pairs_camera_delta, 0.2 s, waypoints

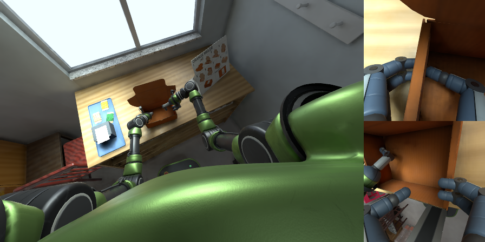R -91 -83 892, -42 48 77, 81 -18 55, 44, tips 0 -31 129, 12 30 131, -12 29 131. L -296 -48 962, -34 -20 92, 90 -36 26, 6, tips 0 10 125, 12 -13 129, -12 -13 129. Base. Camera 1647, 0 -41 -91

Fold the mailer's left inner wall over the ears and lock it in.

R: position x=+0 y=+5 z=+11 rotation rx=-0.7 ry=-1.2 rz=+0.5 grip=+9 thumb thumb_x=+0 thumb_y=+0 thumb_z=+0 index index_x=+0 index_y=+0 index_z=-1 middle middle_x=+0 middle_y=+18 middle_z=+6 | L: position x=+0 y=+3 z=+11 rotation rx=+1.8 ry=+1.1 rz=+1.0 grip=+20 thumb thumb_x=+0 thumb_y=+15 thumb_z=+3 index index_x=+0 index_y=-13 index_z=+0 middle middle_x=+0 middle_y=-13 middle_z=+0 | base forward=+0 left=+0 turn_left=+0.0
